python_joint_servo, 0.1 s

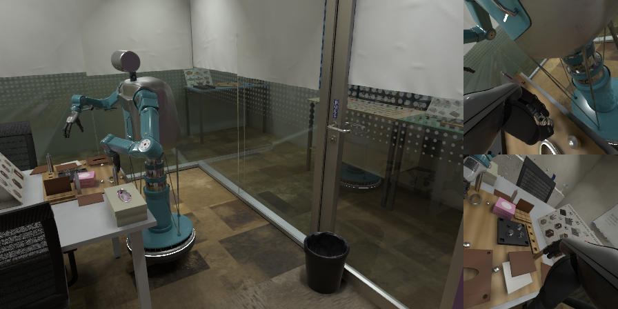R joints 28 61 -19 128 71 -72 -1, 417 -248 949, 0 1 -100, 71 71 0, 96, tips 15 -20 119, 21 113 120, 4 114 121. L joints 22 53 -51 131 68 -65 -45, 251 133 804, 0 0 -100, 20 98 0, 16, tips 16 -30 124, 24 -59 125, 7 -62 126. Torso joints 298. Base. Camera 530 2005 1517, -45 -82 -34, -87 49 -2
right.servo_j([0.480, 1.071, -0.324, 2.236, 1.239, -1.253, -0.010])
right.gripper.move(0.096)
right.move_thumb(0.015, -0.020, 0.119)
right.move_index(0.021, 0.113, 0.120)
right.move_middle(0.004, 0.114, 0.121)
left.servo_j([0.382, 0.919, -0.885, 2.283, 1.188, -1.142, -0.788])
left.gripper.move(0.016)
left.move_thumb(0.016, -0.030, 0.124)
left.move_index(0.024, -0.059, 0.125)
left.move_middle(0.007, -0.062, 0.126)
torso.move(0.298)
base.move(0.000, 0.000, 0.000)

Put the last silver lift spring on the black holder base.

right.servo_j([0.479, 1.071, -0.325, 2.234, 1.238, -1.251, -0.011])
right.move_thumb(0.016, -0.020, 0.119)
right.move_index(0.021, 0.114, 0.120)
left.servo_j([0.409, 0.822, -0.828, 2.247, 1.099, -1.173, -0.588])
left.gripper.move(0.001)
left.move_thumb(0.016, -0.040, 0.122)
left.move_index(0.023, -0.056, 0.124)
left.move_middle(0.006, -0.056, 0.123)
